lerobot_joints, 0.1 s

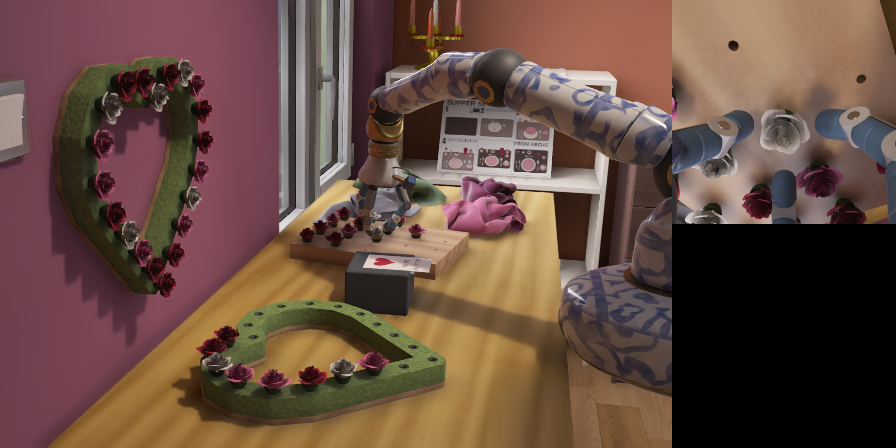R joints 24 66 -30 50 30 65 -67, 586 -387 71, 7 -7 -100, 95 32 4, 47, tips 0 -31 146, 27 16 147, -27 16 147. Torso joints 533. Base. Camera 305 1253 529, 21 -94 -27, -97 -22 1
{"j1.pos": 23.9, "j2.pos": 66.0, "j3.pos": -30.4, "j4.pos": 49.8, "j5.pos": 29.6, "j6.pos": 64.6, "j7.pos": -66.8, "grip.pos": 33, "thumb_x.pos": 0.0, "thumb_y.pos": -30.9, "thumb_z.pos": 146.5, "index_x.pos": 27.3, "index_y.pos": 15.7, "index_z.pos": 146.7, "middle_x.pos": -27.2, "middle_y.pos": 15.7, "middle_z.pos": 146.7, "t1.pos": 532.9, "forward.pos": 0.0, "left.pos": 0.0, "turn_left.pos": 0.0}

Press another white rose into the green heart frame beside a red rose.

{"j1.pos": 24.0, "j2.pos": 66.9, "j3.pos": -29.9, "j4.pos": 50.0, "j5.pos": 29.7, "j6.pos": 63.4, "j7.pos": -66.9, "grip.pos": 29, "thumb_x.pos": 0.0, "thumb_y.pos": -26.6, "thumb_z.pos": 146.4, "index_x.pos": 23.3, "index_y.pos": 13.2, "index_z.pos": 145.7, "middle_x.pos": -23.1, "middle_y.pos": 13.2, "middle_z.pos": 145.7, "t1.pos": 532.9, "forward.pos": 0.0, "left.pos": 0.0, "turn_left.pos": 0.0}
